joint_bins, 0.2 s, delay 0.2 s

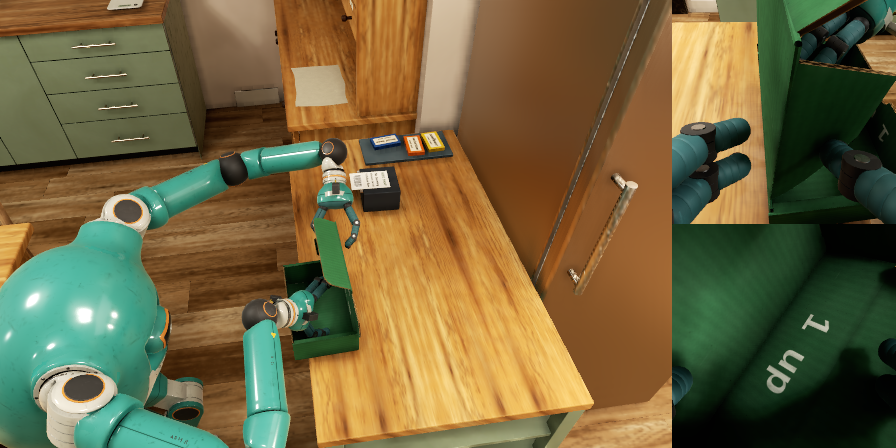R joints 97 53 -63 124 40 -68 45, 547 22 915, 64 45 -62, 30 59 75, 109, tips 0 -63 145, 12 63 147, -12 63 147. L joints 88 63 -35 72 128 -86 24, 585 154 994, -10 -84 -53, -99 12 -1, 40, tips 0 30 146, 12 -28 147, -12 -27 147. Torso joints 376. Base. Camera 490 -683 1898, 8 70 -71, 99 -14 -3

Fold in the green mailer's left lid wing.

128 128 128 128 128 128 128 252 128 128 128 128 128 128 128 128 128 129 126 127 128 127 129 129 65 128 124 128 128 132 128 128 132 128 128 128 128 128
